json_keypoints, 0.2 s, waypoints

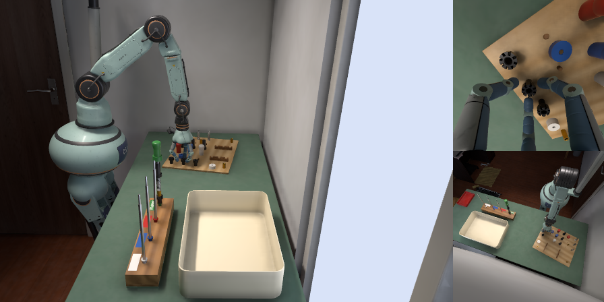R 371 17 43, 0 0 -100, 94 35 0, 37, tips 0 -27 147, 23 13 146, -23 13 147. Base. Camera 528 -1519 776, 3 91 -41, 100 -2 3
{"arm": {"points": [371.3, 17.0, 162.9, 344.5, 6.9, 43.0, 397.9, 26.7, 42.9], "thumb": [0.0, -27.0, 147.1], "index": [22.6, 12.9, 146.4], "middle": [-22.8, 13.4, 146.7]}, "base": [0.0, 0.0, 0.000]}

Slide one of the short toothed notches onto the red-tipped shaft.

{"arm": {"points": [371.5, 17.0, 158.0, 345.0, 7.0, 38.0, 398.2, 26.7, 38.0], "thumb": [0.0, -27.5, 146.7], "index": [22.5, 12.9, 146.6], "middle": [-23.2, 13.5, 146.8]}}
